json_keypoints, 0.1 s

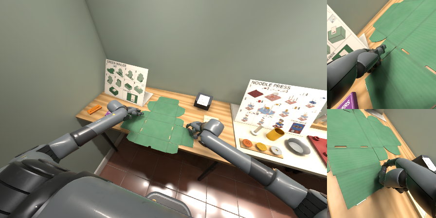R 538 -49 812, -6 -3 -100, 82 57 -7, 0, tips 36 77 94, 30 113 119, 6 40 65, -13 38 60. L 538 392 803, -7 2 -100, -99 12 7, 0, tips 67 -95 80, 27 -81 105, 6 -86 111, -16 -79 105. Head 18 47. Camera 125 24 1454, 65 21 -73, 31 -95 0
{"right": {"points": [544.9, -44.6, 932.1, 529.6, -54.4, 813.1, 546.0, -43.0, 811.7], "thumb": [35.5, 77.4, 94.2], "index": [29.8, 112.6, 119.2], "middle": [5.6, 40.3, 64.6], "ring": [-13.0, 37.6, 59.6]}, "left": {"points": [547.0, 388.9, 923.1, 528.5, 393.0, 804.1, 548.3, 390.6, 802.7], "thumb": [66.9, -95.1, 79.7], "index": [27.2, -81.0, 104.5], "middle": [5.6, -85.7, 110.6], "ring": [-15.8, -78.9, 105.5]}, "head": [0.312, 0.820]}

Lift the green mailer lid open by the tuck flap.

{"right": {"points": [525.9, -44.9, 928.8, 509.0, -55.9, 810.1, 525.3, -44.5, 808.4], "thumb": [35.6, 77.3, 94.1], "index": [28.8, 106.6, 121.2], "middle": [5.6, 40.0, 65.3], "ring": [-12.8, 37.6, 59.6]}, "left": {"points": [528.3, 389.0, 919.8, 508.6, 392.9, 801.1, 528.3, 390.5, 799.4], "thumb": [66.5, -95.5, 79.2], "index": [27.5, -81.1, 104.3], "middle": [5.6, -84.5, 111.0], "ring": [-16.2, -79.4, 105.4]}}
